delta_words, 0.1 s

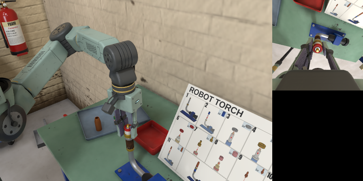R -55 472 556, 0 100 0, 82 0 -57, 28. Base. Camera 673, -3 51 86, 100 7 0

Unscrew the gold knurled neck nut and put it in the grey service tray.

R right 0 ccw 29 close 10 B500500500
